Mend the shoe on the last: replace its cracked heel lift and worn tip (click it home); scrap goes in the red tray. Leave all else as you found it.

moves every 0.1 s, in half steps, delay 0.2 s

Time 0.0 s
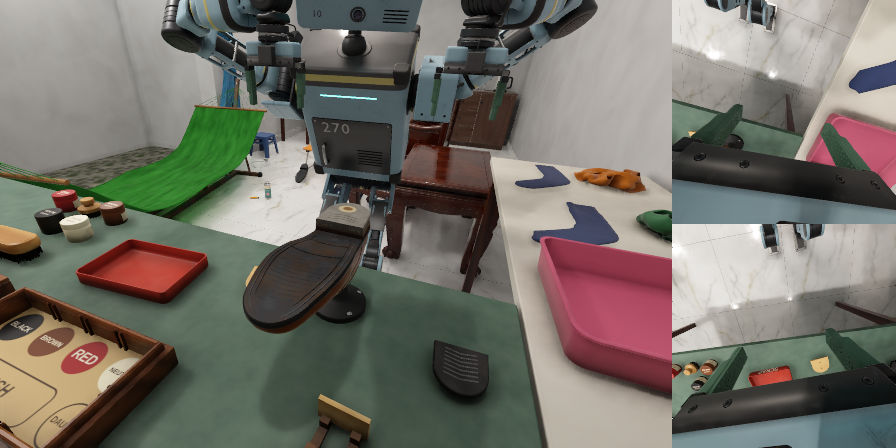C528 R467528447500600500596501471110e403487489 L570527428501600499596499472110e634471470

hold
B504500498
B514499491
B528497483
B541495475
B551493468
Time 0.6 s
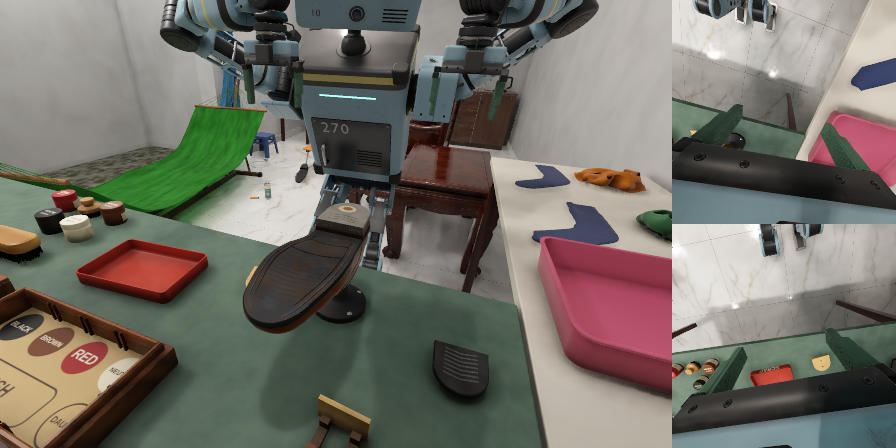C528 R465528446499600500595501470110e402487488 L568527425501600499595499470110e633471467

B558492464
B562492462
B562492462
B558492463
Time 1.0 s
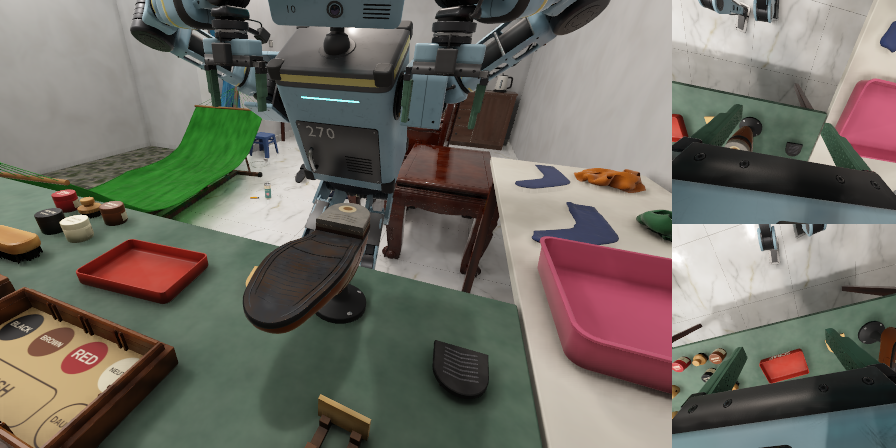C528 R446528430500600500592501461110e389487480 L546527400501600499592499461110e618471439

B551493468
B542494474
B530496482
B515498490
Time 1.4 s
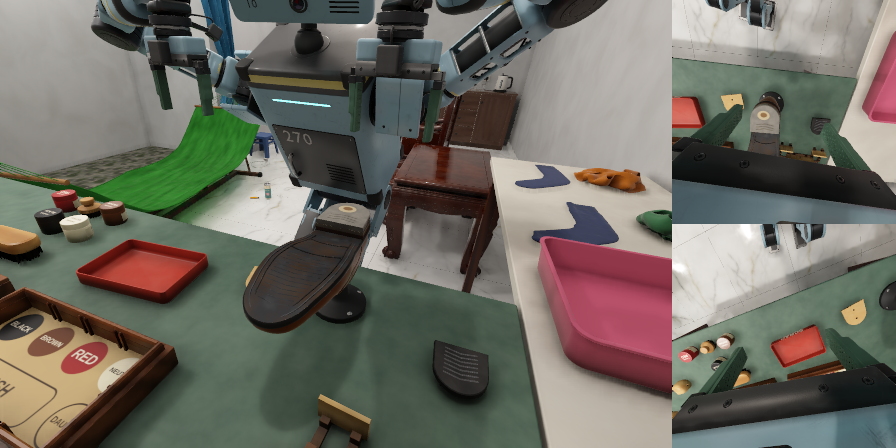C528 R422528416500600501587500451110e370487471 L519527374501600499587499451110e591471401

hold
hold
hold
hold
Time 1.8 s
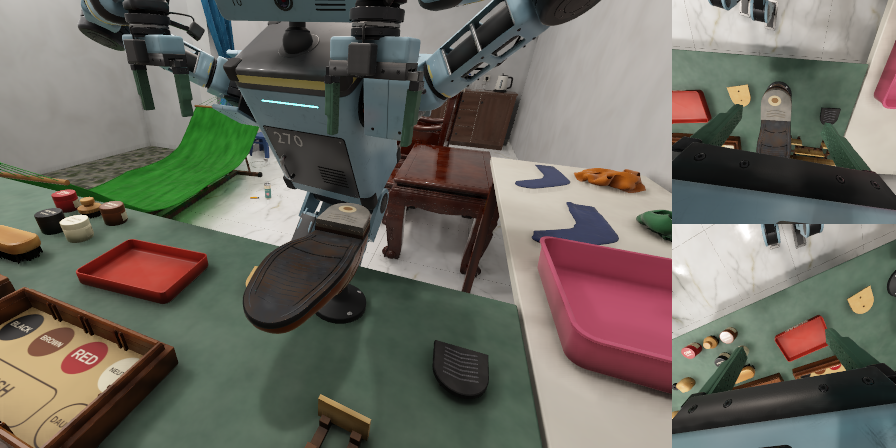C528 R419528414500600501586500449110e367487470 L514527371501600499586499450110e587471396

hold
hold
hold
hold
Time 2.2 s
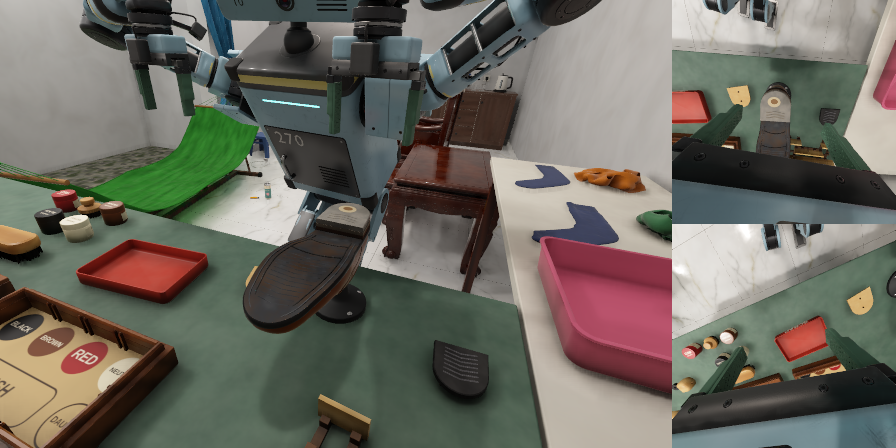C528 R419528414500600501586501449110e367487470 L515527371501600499586499450110e587471397

L501500498
L504500497500498500500
L509498496499496502500
L515496494499494502500
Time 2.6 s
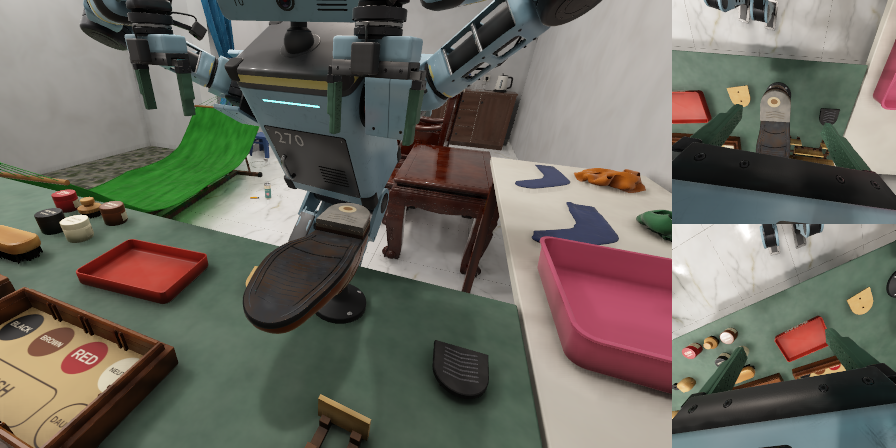C528 R419528414500600501586501449110e367487470 L515527371501600499586499450110e587471397

L520496493499492502500e516504512
L524496490499490502500e519504515
L526494490498490503500e523510515
L531494490500488504500e528516516
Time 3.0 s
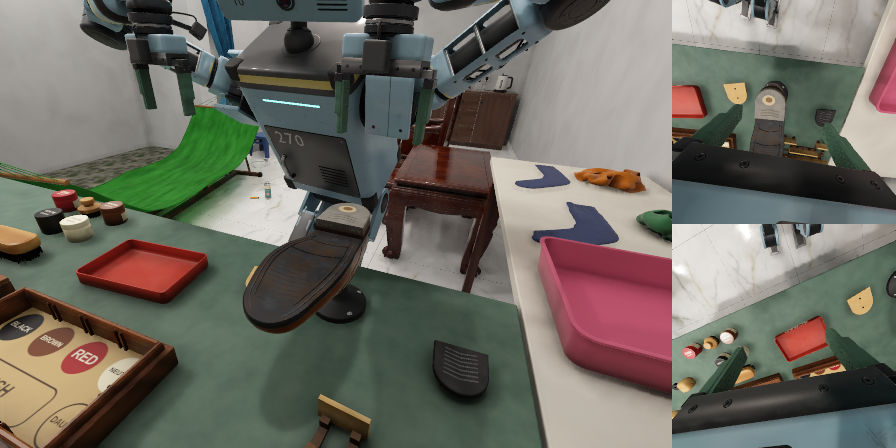C528 R419528414500600501586500449110e367486470 L518526369499600498589500454110e590472398

L535496490500486504500e531518518
L538498489499486506500e534522517
L538498489501486507500e536526518
L540500490502484508500e534530517
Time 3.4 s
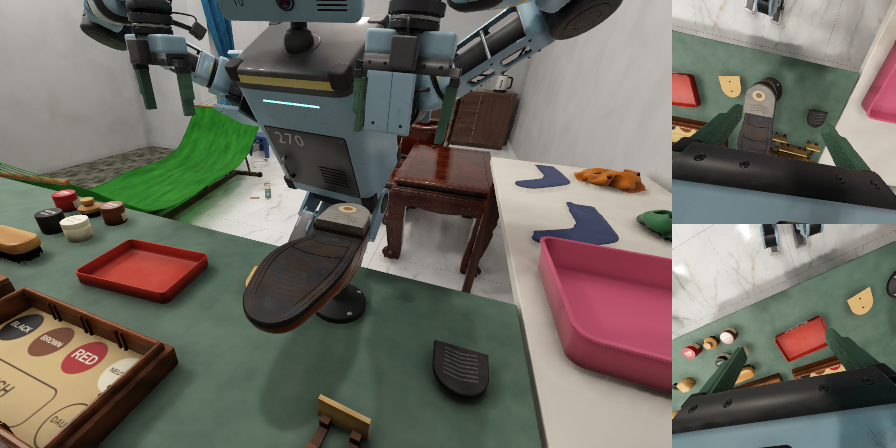C528 R419528414500600501586500449110e367487470 L525525367496600498593503463110e596475401

L539504492502484508500e534534517
L539506492502484508500e535538515
L538510494504486509500e533542511
L535514494504488509500e531546510
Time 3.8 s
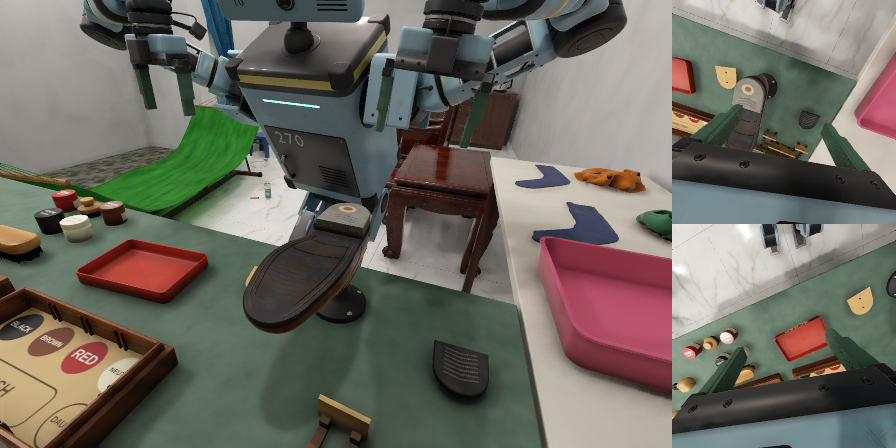C528 R419528414500600501586500449110e367487470 L534526365490599498596510474110e604482405

L530516496507488508500
L524518498507488508500
L520522497506490510500e522556498
L513524498508494511500e518562492
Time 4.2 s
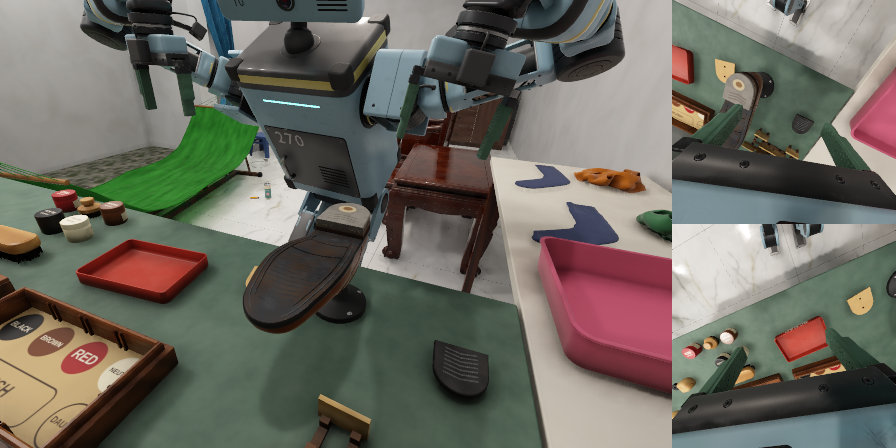C528 R419528414500600501586500449110e367487470 L541528364482598501597518484110e610492408

L505524498509496509500e510554487
L498526499508498507500e504554481
L491524500508500507500e499554477
L487522499508502507500e494548474
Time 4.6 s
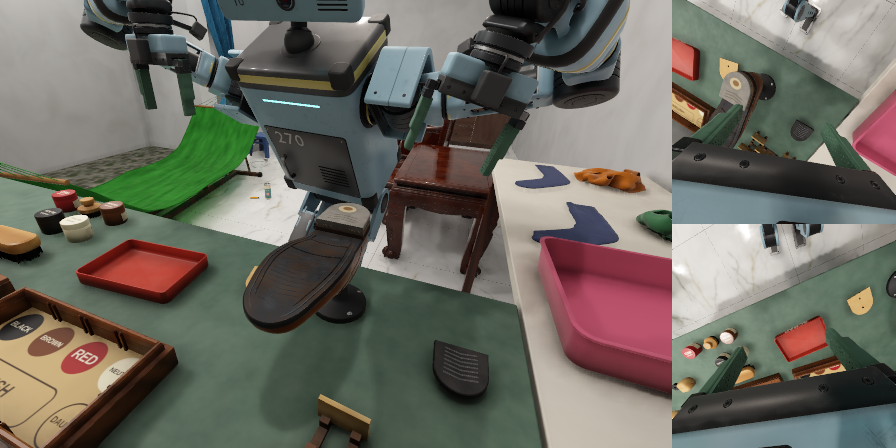C528 R419528414500600501586500449110e367487470 L543533364475597505596526489110e614504406

L482522499507504504500e490546469
L476520498505506503500e484542463
L470516500503508502500e479534463
L469512499503508499500e476528461
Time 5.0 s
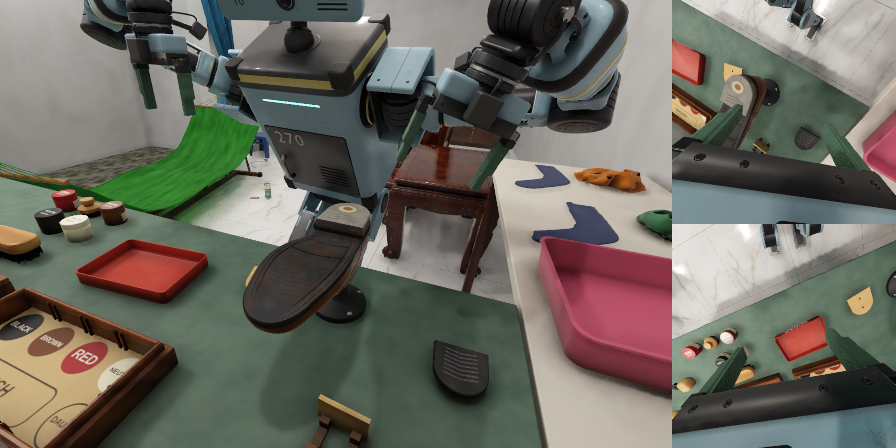C528 R419528414500600500586500449110e367486470 L540538364471595510595530489110e613515401

L468508500502510497500e473524458
Re502496501 L466506499500510496500e470516460
L465504501498510495500e470510460
L463498500497510494500e465502460
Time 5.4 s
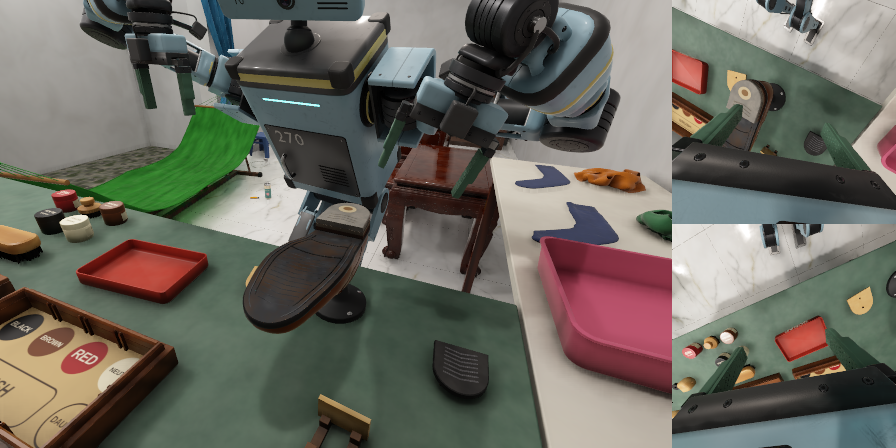C528 R419528414500600500586501449110e367486470 L533540363472595514594530483110e608521393

Re502496501 L466496499498510492500e465492464
L470496500496510491500e468486466
L472494501494510490500e469488469
L474490501492508489500e470486472
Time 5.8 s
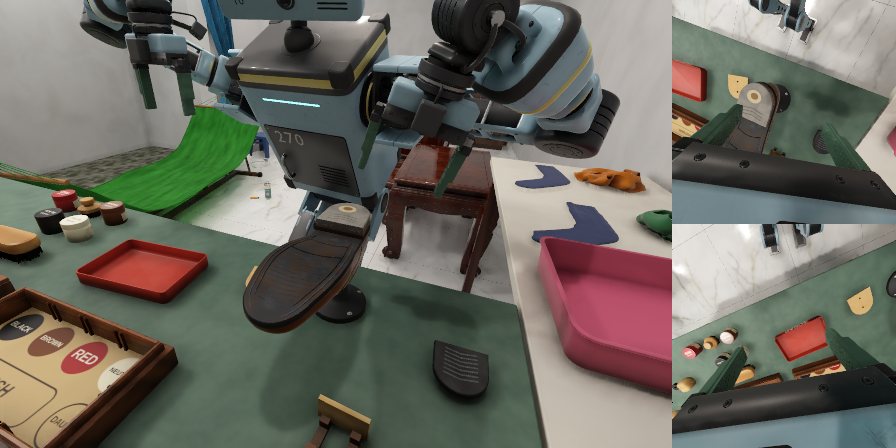C528 R419528414500600501586501449110e368486470 L526540363479597514594524476110e601522385

Re499504497 L477490501492508489500e472480477
L479490500491506491500e473476483
L483490497491506491500e475480484
L487490499493506492500e476478486
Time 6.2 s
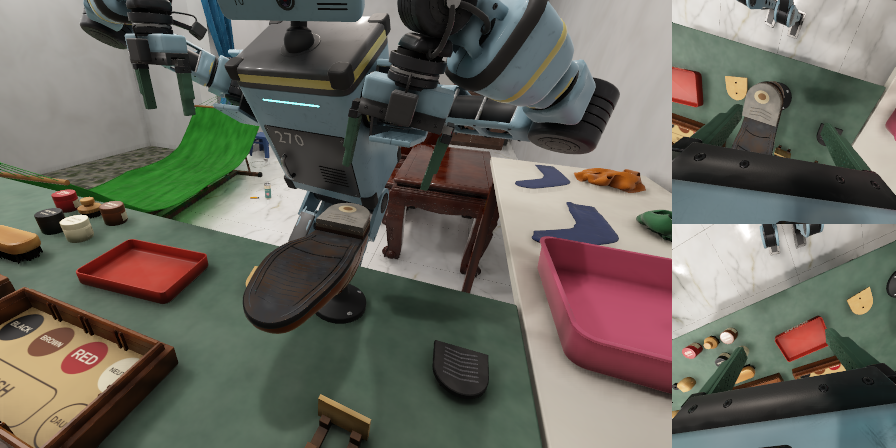C528 R419528414500600501586501449110e367486470 L520538363488599509594514468110e593517378

L489490499493504492500e481480489
L491490500493502492500e484482491
L491492500493502492500e482478492
L494492499495502493500
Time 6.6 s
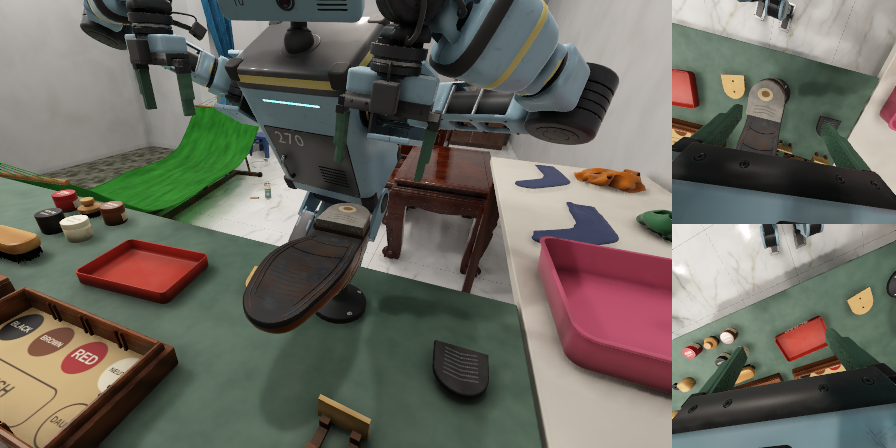C528 R419528414500600501586501449110e367486470 L518536363494600504593507465110e590514376

L494492499496502495500
L497496498497500496500
L498498499497500498500
hold
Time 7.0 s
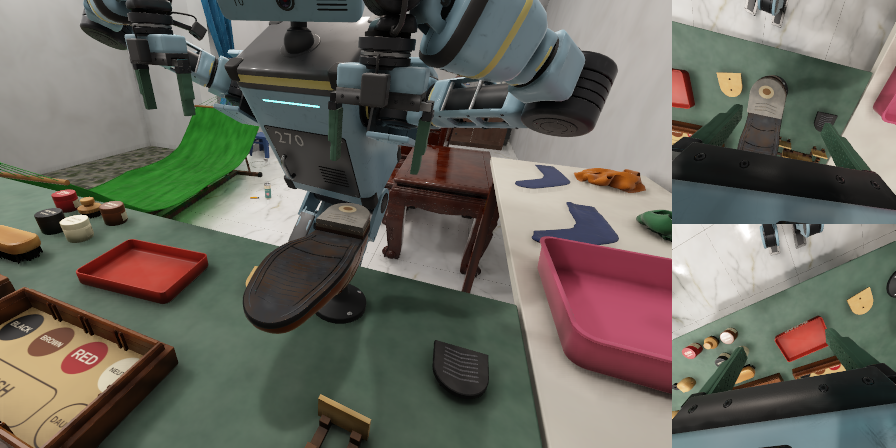C528 R419528414500600501586501449110e367486470 L516535362499600501593501464110e587510374

hold
hold
R514506487496500495460 L490514501501500498483e497496498
R532512472492498489460 L477530503
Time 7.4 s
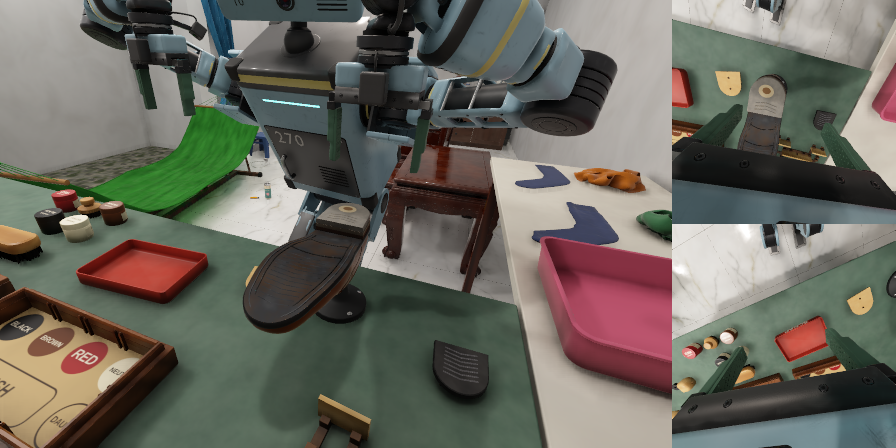C528 R419528414500600501586501449110e367486470 L516534362500600500593500464110e586510374

R552520456491496483460 L467550507
R567524441488496477460 L462564506
R578526431485496473460 L470560504
R580528430484494471460e516532454 L482546504
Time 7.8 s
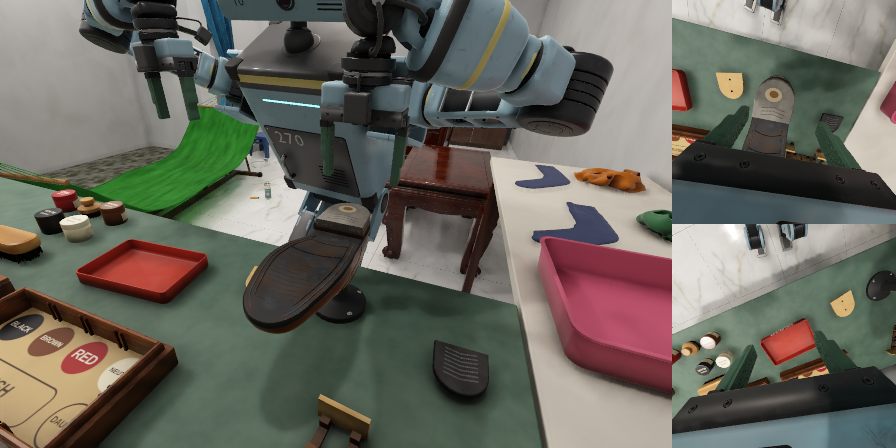C528 R427531408509599495587490451073e369488466 L511542363501600500593500464093e584511372

R583528430483494470460e518534455 L494524503
R585528431483496470463e521538454 L499508502
R585526431483496470500
R583526430483494470500
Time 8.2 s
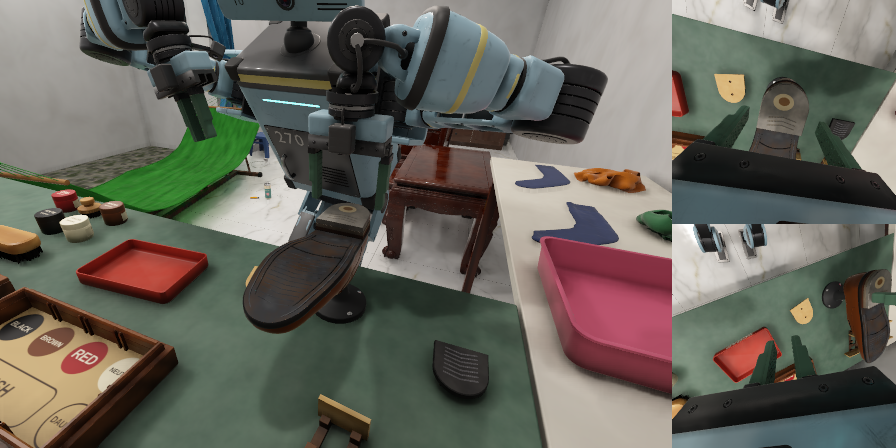C528 R447538391533593484583464457008e374497453 L507550364500600500593500464093e582514370

R583526430483494470500
R583526430484496471500
R583524430484496471500e538552457
R582524431484496471500
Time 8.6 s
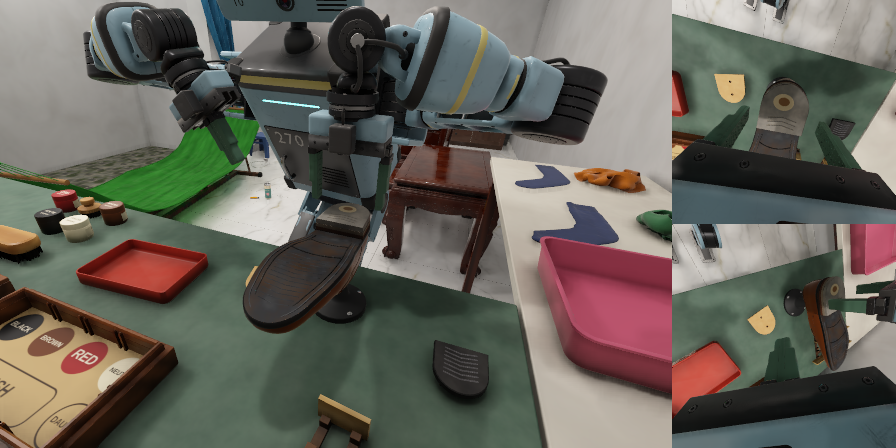C528 R463543379551583477575444465000e379506445 L507550364500600500593500464093e582514370

R582524431485496469500
R582524431485496469500
R578522434484496471500
R572520442485496473500
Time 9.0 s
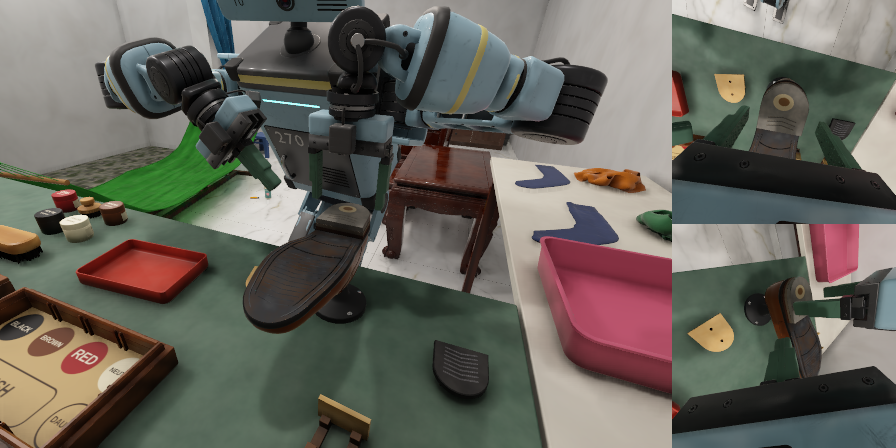C528 R481548364568567472562426473000e389518436 L507550364500600500593500464093e582514370

R557514456489496478500
R539510471494498485500
R518504485497500494500
R506502494
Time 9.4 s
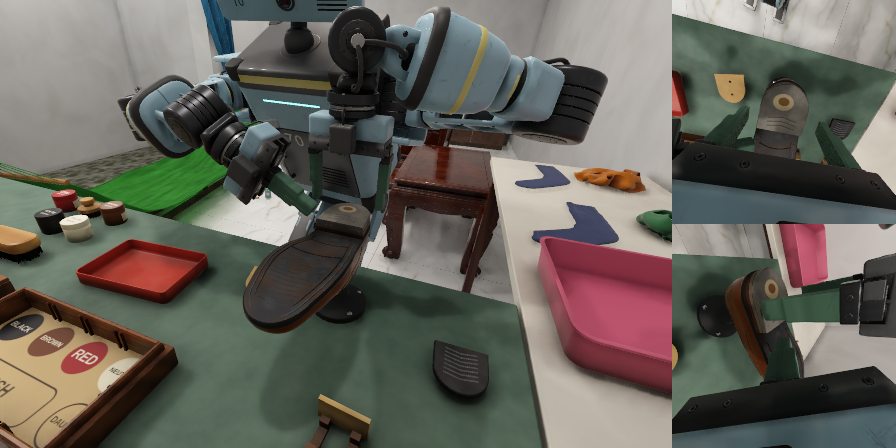C528 R496552353580551469548414481000e403533429 L508550364500600500593500464093e582514370

R501500498498500499500
R500500500
hold
R503502499 L500502500
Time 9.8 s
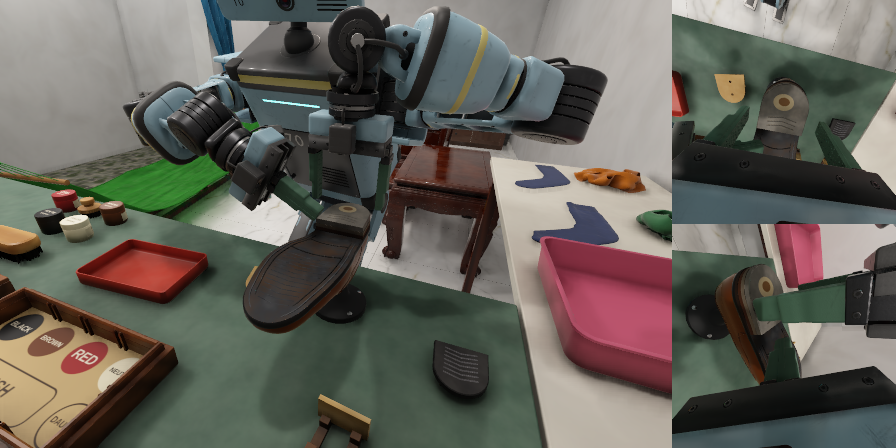C528 R497553353581550469547413482000e404534429 L507550364500600500593500464093e582514370

R517508494 L501516498
R530514487 L501534498500498500500
R533522486 L501540498
R525528489 L500534500
R513528493 L500520500
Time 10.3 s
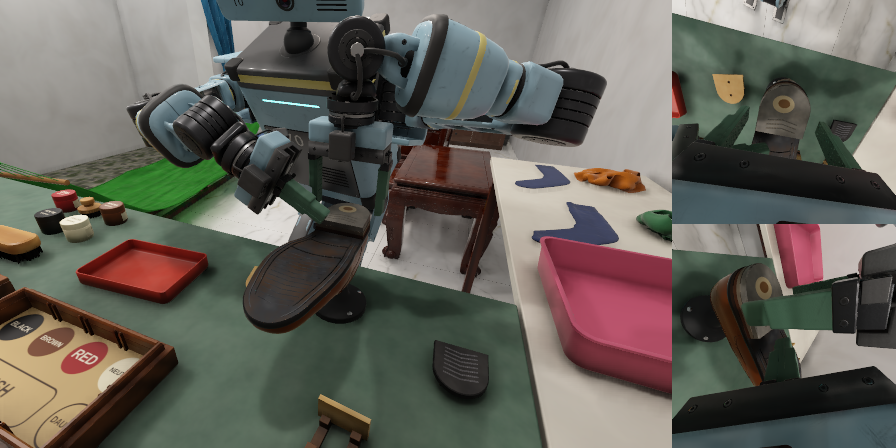C528 R500554351581550469547413482000e407535428 L508554364500600500593500464093e582515371

R504522497
R500514500
L500500500500500500460
L500500500500500500460
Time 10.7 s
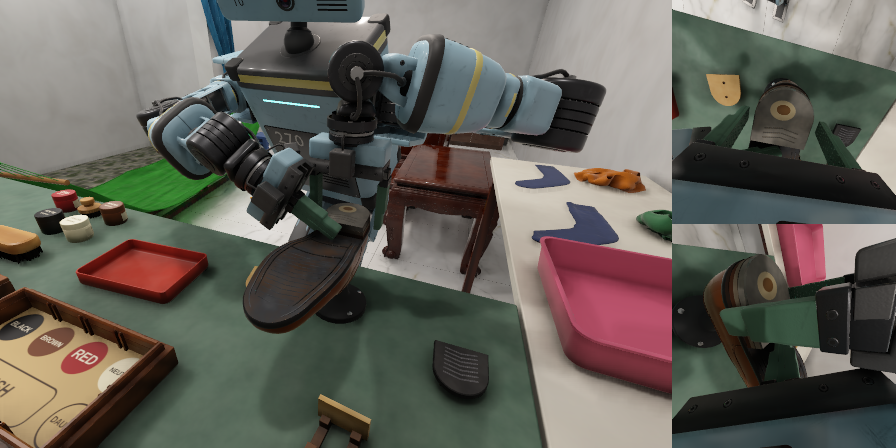C528 R504559350581549469546413482000e411538427 L508558364500600500594500465093e583517371

L500500500500500500460
L500500500500500500460
L501500498500500500490
L501500498500500500490
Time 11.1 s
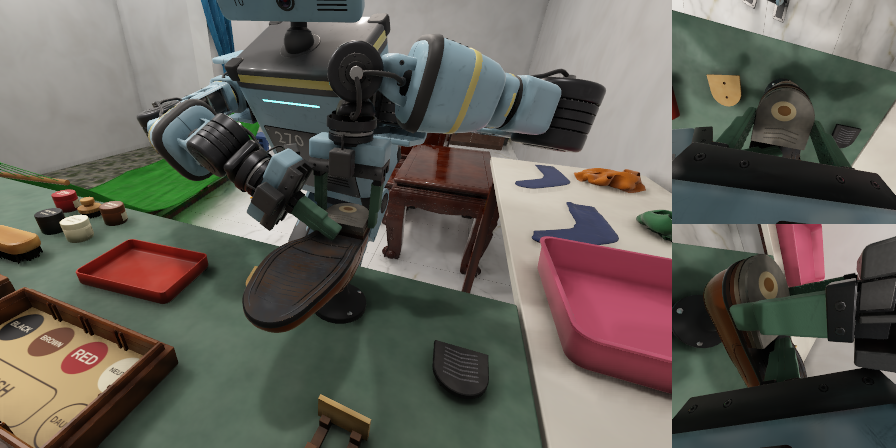C528 R504559350581549468546413483000e411538427 L507558364500600500594500465075e583517371

L501500498500500500490
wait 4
R500514500 L501494498
R500522500 L501488498
R500528500 L499482497
R498534499 L499478497
R500534500 L501486498e499488502
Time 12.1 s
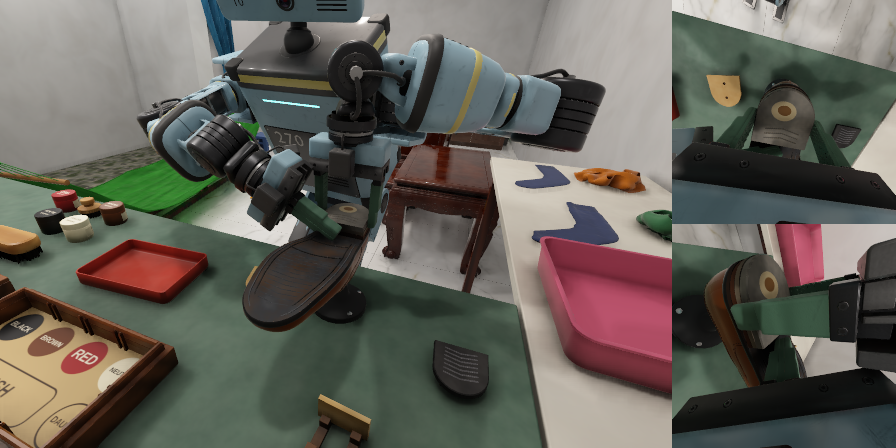C528 R504559350582548468545412483000e411539427 L508558364500600501593500464075e583517371

L499488497
R500534500 L499486497
L500484496
L500476496
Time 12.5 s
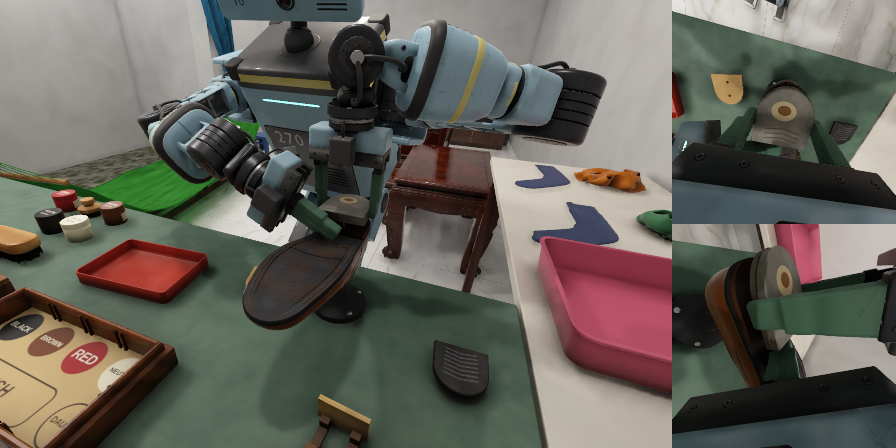C528 R504559350582547467544412485000e411540428 L507554364500600500594500465074e583515371

L500472496
L501482498
L501494498
hold
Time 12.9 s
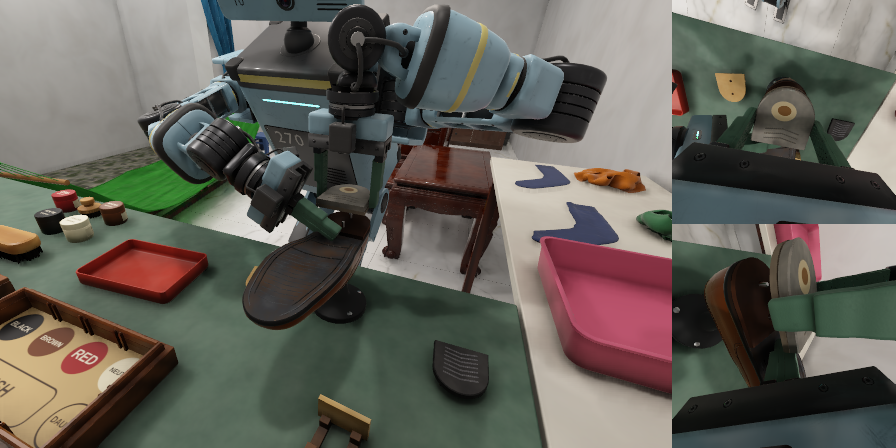C528 R504559350582547467544412485000e411540428 L507549364500600500594500465074e582513370

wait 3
L500502496
L501504494
hold
hold
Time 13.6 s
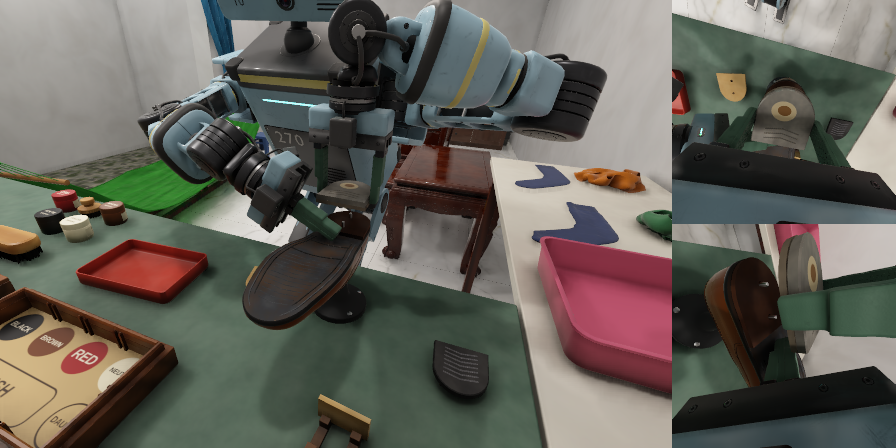C528 R504559350582547467544411485000e411540428 L508548364500600500594500465074e582513370

hold
R500516500504500505500
R497500501502500501500
R483490509e476488505
R462484518500500500500e457484511
R439480530e434488523
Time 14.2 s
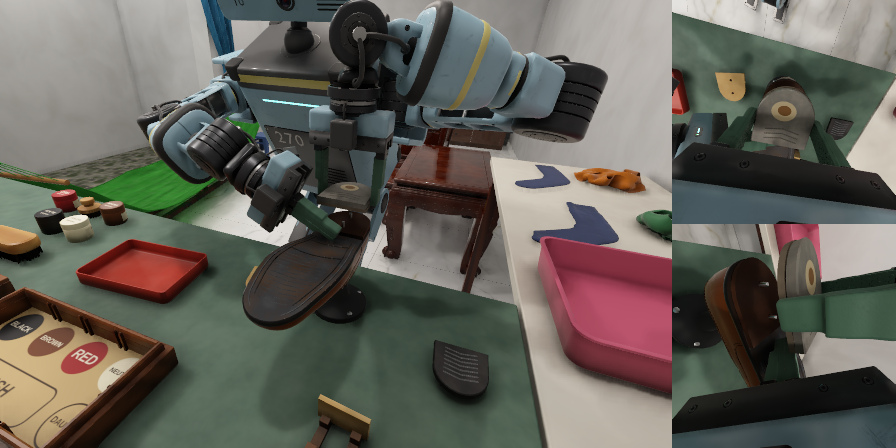C528 R504559350582546467544411485000e409539428 L508549363500600500594500465074e582513370

R422482541 L496498500
R414482548502500501500 L486492501
R412480551 L470484504
R415478558 L445492508
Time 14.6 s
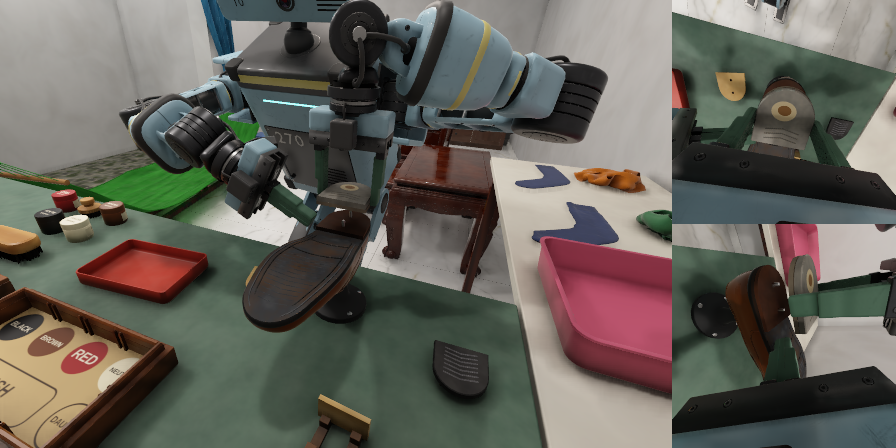C528 R492556356582546467544411485000e397538432 L507549363500600500594500465074e582513370

R416478563502498501540 L422506512e428484473
R422478566502498501540 L407520514
R428474572500498500540 L401526513
R434472578502500501540e438490571 L400532515
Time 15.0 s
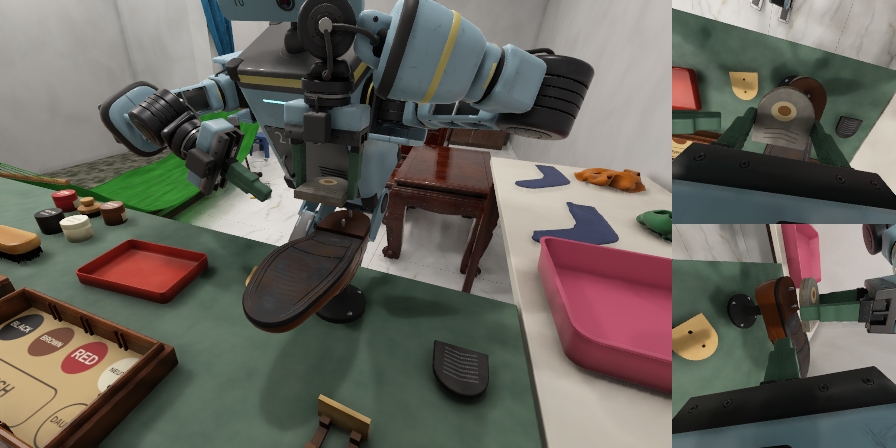C528 R473551367582547467545412484005e379537444 L497547365500600500594500465074e571511366

R439472580502500501540e439482576 L403534514
R446470584502498501540e445482577 L404536515
R453468588502498501540e452482578 L405538514
R463466591502498501533 L405540514497500501500
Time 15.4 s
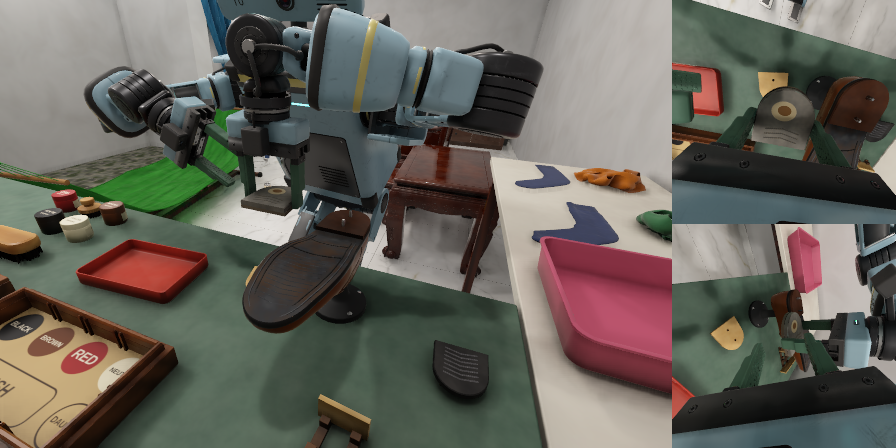C528 R458545383581548467545412484062e365534459 L475553367500600501594500465074e551511361

R469466593 L407542514
R479468591502498501500 L407542514e408514513
R484470585503498502500 L408546513e410514518
R491476566 L408546513
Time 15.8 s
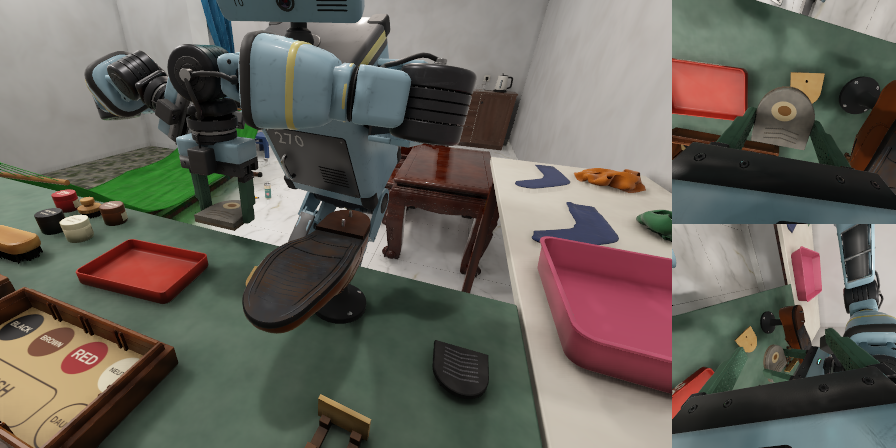C528 R449538402581549468546413484110e355531476 L455562370500600500594500465074e531514361

R495484545 L410550514
R499492522 L411552512
L414554511
L421554511
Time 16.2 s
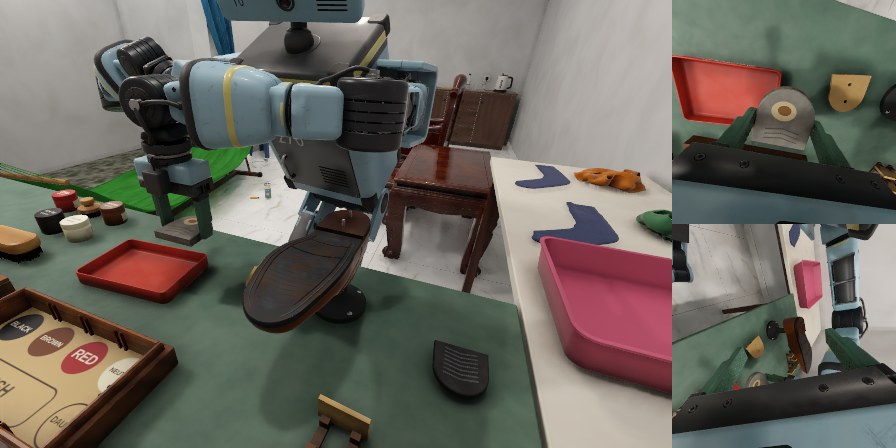C528 R447533416581550469547413483110e352528488 L435572373501600500594500465074e511518365

L432554510e433526543
L453548506e452520533
L474536501
L489522499
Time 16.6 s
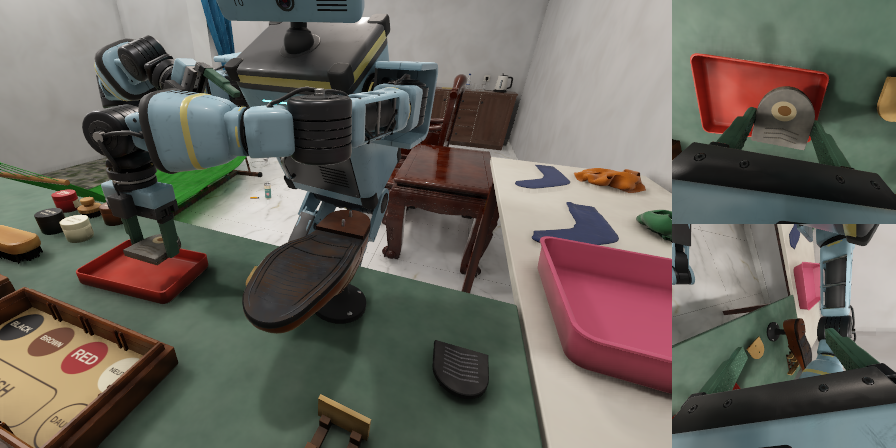C528 R447532417581550469547413483110e351528488 L418584375501600501594500465074e495525374

hold
hold
hold
hold
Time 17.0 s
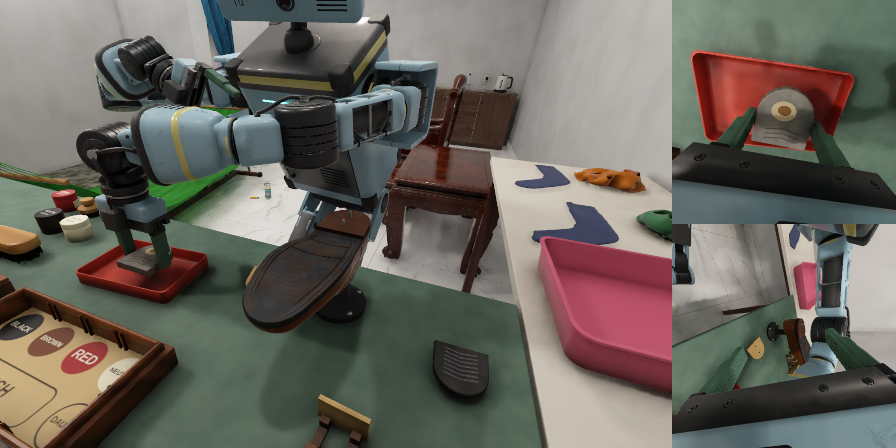C528 R447532417581550469547413483110e351528488 L414589375500600500594500465074e491528377

hold
L501496503
hold
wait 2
L500514500
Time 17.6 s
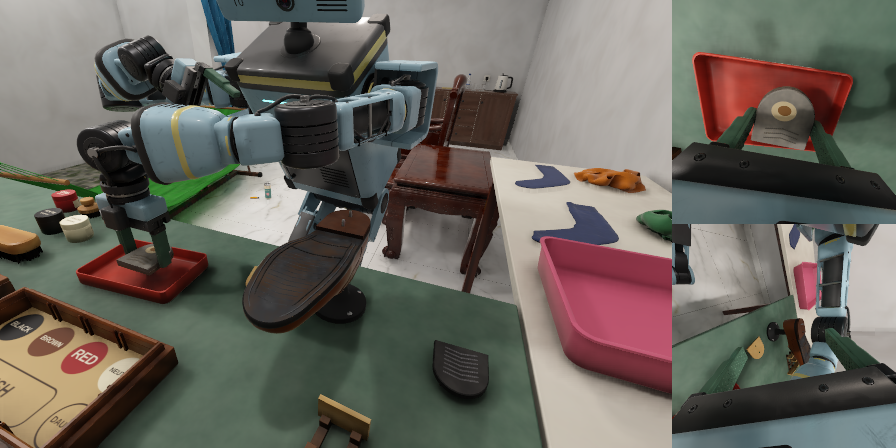C528 R447533417581550469547413483110e351528488 L414588376500600500593500465074e491527376

L500528500
L499536502
L500534500
L502530501
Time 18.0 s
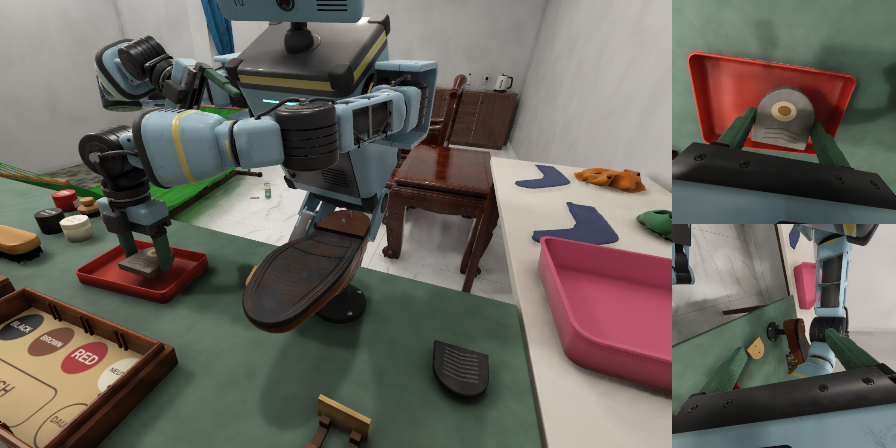C528 R447533417581550469547413483110e351528488 L414591376500600500594500465074e491529377

L502526501
L500516500
hold
hold
